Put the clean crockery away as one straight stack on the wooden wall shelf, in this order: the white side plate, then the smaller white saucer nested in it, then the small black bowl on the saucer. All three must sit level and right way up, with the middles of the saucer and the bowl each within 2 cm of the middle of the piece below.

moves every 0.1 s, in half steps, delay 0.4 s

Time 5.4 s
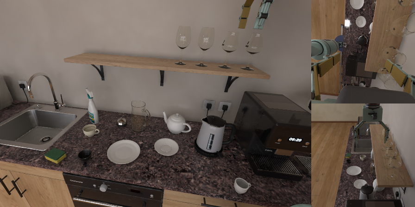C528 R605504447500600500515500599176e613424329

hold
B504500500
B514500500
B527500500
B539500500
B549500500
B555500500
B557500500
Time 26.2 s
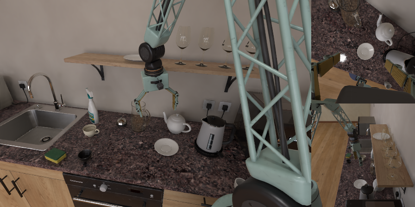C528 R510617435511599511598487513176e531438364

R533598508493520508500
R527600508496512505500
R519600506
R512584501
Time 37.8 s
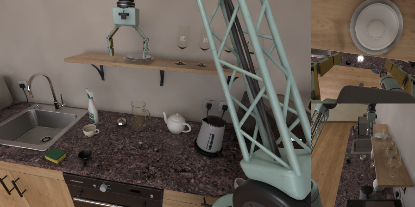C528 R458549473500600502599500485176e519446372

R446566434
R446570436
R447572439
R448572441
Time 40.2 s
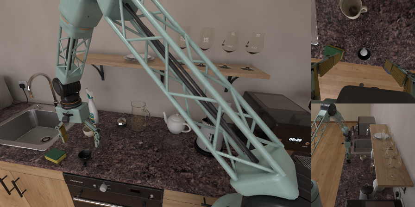C528 R404656413501600500599499485176e463479370

R504514501500500500460
R506530500500500500460
R506538500500500500460
R504536499500500500460
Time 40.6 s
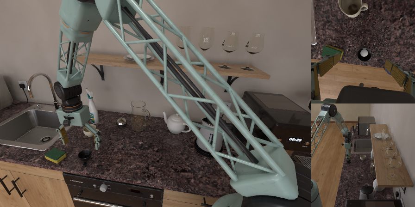C528 R404657413500600500599500485176e463480370

R502532499500500500460
R502532499500500500465
R502530499
R500524500
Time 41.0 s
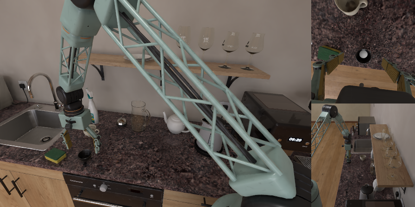C528 R405664413500600500599500485140e460484372

R500514500
R500504500
hold
hold
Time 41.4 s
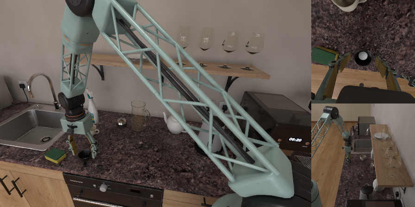C528 R405671412500600500599500485105e458488374

R500500500500500500460
R500500500500500500460
R500500500500500500460
R500500500500500500460
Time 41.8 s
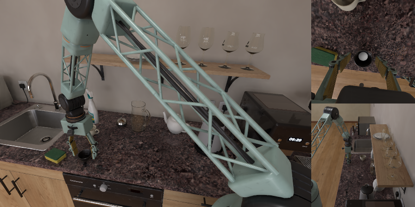C528 R405671412500600500599500485105e458488374

R500500500500500500470
hold
hold
hold
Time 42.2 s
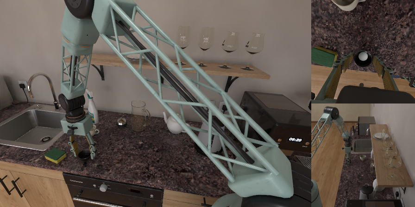C528 R405671413500600500599500485074e458488374

R500498500
R500486500
R500468500
R501452498
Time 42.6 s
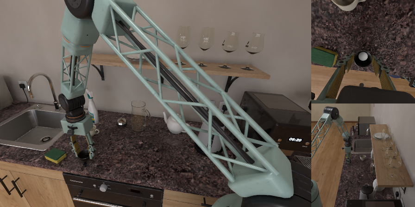C528 R405671413500600500599500485071e458488374

R500442500
R500448500
R500458500
R500480500
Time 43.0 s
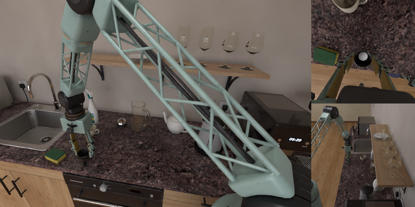C528 R405665412500600500599500485071e460484372

R500494500
hold
hold
hold
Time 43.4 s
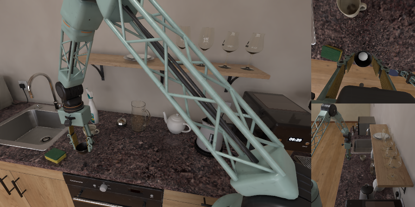C528 R405656412500600500599500485071e464479370

hold
R499474502
R501446502
R509418505
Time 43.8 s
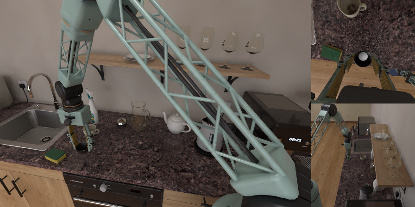C528 R405656412500600500599500485071e464479370

R512406510
R516396517
R519396520
R522398525
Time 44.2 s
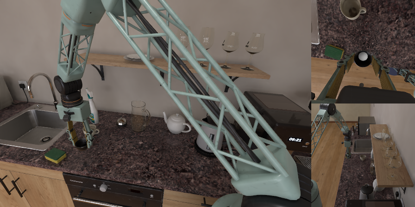C528 R405648413500600500599500485071e466475368

R525398528
R528398531
R532402534
R533402537
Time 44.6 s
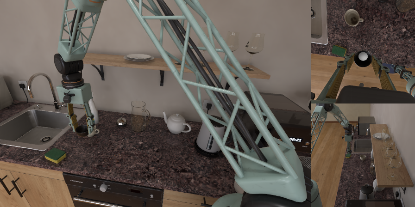C528 R410623417499600500599501485071e480460363

R533404537
R536406540
R537408544
R538410547
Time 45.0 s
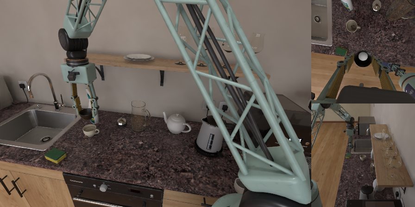C528 R416601424499600500599501485071e492451360

R540410547
R542414550
R543416552
R544418555
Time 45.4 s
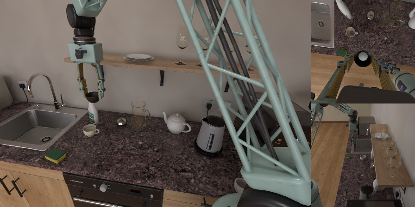C528 R425580433499600500599501485071e502446359

R547422560
R549424562
R550428565
R551432569
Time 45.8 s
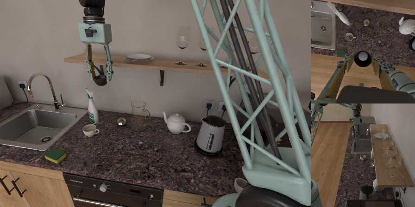C528 R434561444499600500599501485071e510443360

R551438573
R554446578
R556452581
R556462585
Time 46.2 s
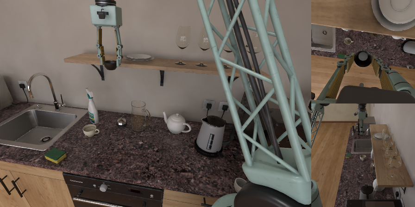C528 R444546456499600499599501485071e514443363

R555472589
R555488595
R555502597
R552518594
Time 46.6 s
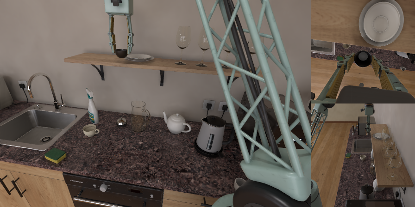C528 R456534473499600499599500485071e518446372

R545528588
R534530570
R521528548
R510516524
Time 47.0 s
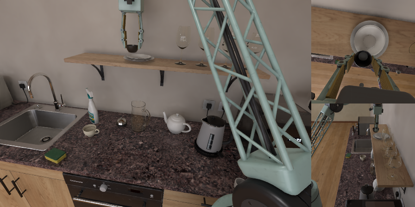C528 R469532495500600499599500485071e520457390

hold
hold
hold
R500512500
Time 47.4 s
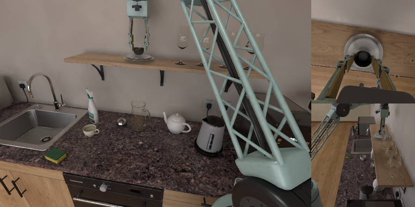C528 R474537506500600499599500485071e521464399

R500522500
R499522502
R499516502
R500512500
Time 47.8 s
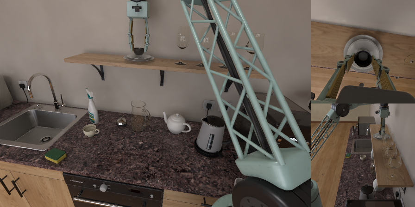C528 R474538506500600500599500485071e521463398

R500512500
hold
R500502500
hold
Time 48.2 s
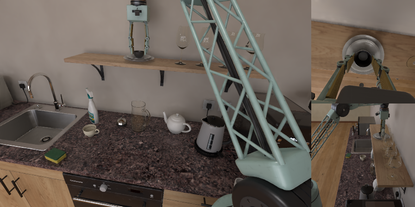C528 R474543506500600500599500485071e521463398

hold
R500502500500500500538
hold
hold
